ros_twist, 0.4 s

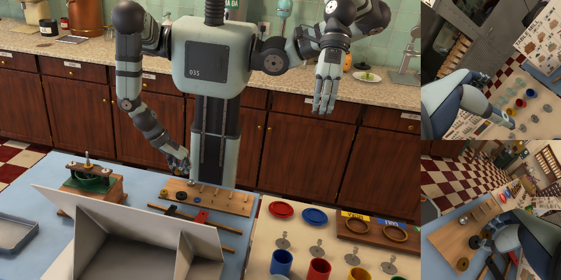R 328 -22 96, -1 0 -100, -12 99 0, 18, tips 13 25 105, 20 55 105, 5 56 105, -8 36 47. L 438 344 444, 0 0 -100, -100 0 0, 81, tips 13 10 103, 18 -89 104, 3 -89 105, -11 -90 102. Base. Camera 1241 282 776, -84 -19 -51, -25 97 6

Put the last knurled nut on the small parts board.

right_twist: {linear: {x: -0.035, y: 0.070, z: -0.111}, angular: {x: -0.01, y: 0.02, z: -0.27}}
right_gripper: {position: 0.003}
right_thumb: {thumb_x: 0.000, thumb_y: 0.000, thumb_z: 0.000}
right_index: {index_x: 0.000, index_y: 0.000, index_z: 0.000}
right_middle: {middle_x: 0.000, middle_y: 0.000, middle_z: 0.000}
right_ring: {ring_x: 0.000, ring_y: 0.000, ring_z: 0.000}
left_twist: {linear: {x: 0.000, y: 0.001, z: 0.000}, angular: {x: 0.00, y: 0.00, z: 0.00}}
left_gripper: {position: 0.081}
left_thumb: {thumb_x: 0.000, thumb_y: 0.000, thumb_z: 0.000}
left_index: {index_x: 0.000, index_y: 0.000, index_z: 0.000}
left_middle: {middle_x: 0.000, middle_y: 0.000, middle_z: 0.000}
left_ring: {ring_x: 0.000, ring_y: 0.000, ring_z: 0.000}
cmd_vel: {linear: {x: 0.000, y: 0.000}, angular: {z: 0.000}}
